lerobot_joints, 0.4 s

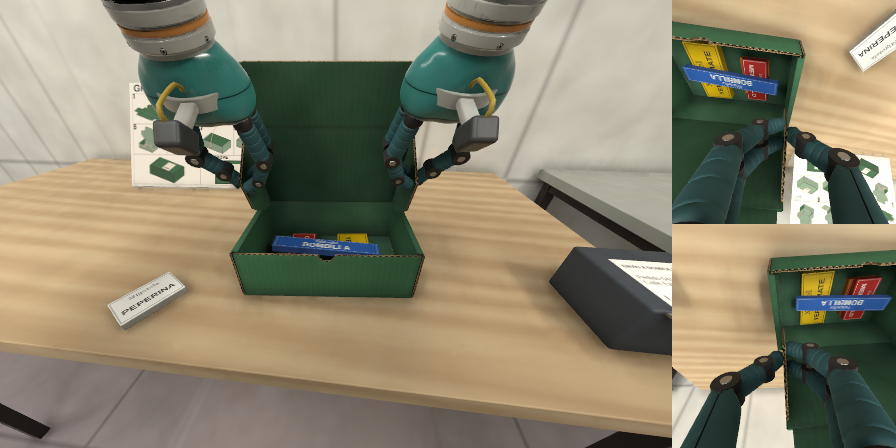R joints 79 50 -65 118 57 -88 -6, 479 -103 170, 44 1 -90, 2 100 3, 0, tips 0 -7 145, 12 8 146, -12 8 146. L joints 81 54 -69 119 59 -86 -4, 478 121 166, 44 1 -90, -5 100 -1, 0, tips 0 9 145, 12 -6 146, -12 -7 147. Torso joints 481. Base. Head 0 33. Camera 197 0 276, 84 0 -54, 0 -100 0
{"right_j1.pos": 78.6, "right_j2.pos": 50.3, "right_j3.pos": -65.3, "right_j4.pos": 118.0, "right_j5.pos": 57.5, "right_j6.pos": -88.2, "right_j7.pos": -5.9, "right_grip.pos": 0, "right_thumb_x.pos": 0.0, "right_thumb_y.pos": -7.3, "right_thumb_z.pos": 145.0, "right_index_x.pos": 11.5, "right_index_y.pos": 8.1, "right_index_z.pos": 145.6, "right_middle_x.pos": -11.5, "right_middle_y.pos": 8.0, "right_middle_z.pos": 146.0, "left_j1.pos": 81.1, "left_j2.pos": 53.6, "left_j3.pos": -69.4, "left_j4.pos": 118.9, "left_j5.pos": 59.0, "left_j6.pos": -85.6, "left_j7.pos": -4.0, "left_grip.pos": 0, "left_thumb_x.pos": 0.0, "left_thumb_y.pos": 9.1, "left_thumb_z.pos": 145.2, "left_index_x.pos": 11.5, "left_index_y.pos": -6.1, "left_index_z.pos": 145.8, "left_middle_x.pos": -11.5, "left_middle_y.pos": -6.6, "left_middle_z.pos": 146.5, "t1.pos": 480.7, "forward.pos": 0.0, "left.pos": 0.0, "turn_left.pos": 0.0, "pan.pos": 0.0, "tilt.pos": 33.0}

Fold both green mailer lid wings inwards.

{"right_j1.pos": 71.4, "right_j2.pos": 49.6, "right_j3.pos": -74.5, "right_j4.pos": 129.7, "right_j5.pos": 28.0, "right_j6.pos": -90.2, "right_j7.pos": 6.8, "right_grip.pos": 0, "right_thumb_x.pos": 0.0, "right_thumb_y.pos": 1.2, "right_thumb_z.pos": 140.7, "right_index_x.pos": 11.5, "right_index_y.pos": 2.3, "right_index_z.pos": 143.4, "right_middle_x.pos": -11.5, "right_middle_y.pos": 2.7, "right_middle_z.pos": 143.9, "left_j1.pos": 74.2, "left_j2.pos": 52.0, "left_j3.pos": -78.0, "left_j4.pos": 130.9, "left_j5.pos": 29.0, "left_j6.pos": -90.0, "left_j7.pos": 10.1, "left_grip.pos": 0, "left_thumb_x.pos": 0.0, "left_thumb_y.pos": -0.9, "left_thumb_z.pos": 140.7, "left_index_x.pos": 11.5, "left_index_y.pos": -0.4, "left_index_z.pos": 143.7, "left_middle_x.pos": -11.5, "left_middle_y.pos": 0.6, "left_middle_z.pos": 143.4, "t1.pos": 480.4, "forward.pos": 0.1, "left.pos": -0.1, "turn_left.pos": 0.0, "pan.pos": 0.0, "tilt.pos": 33.0}
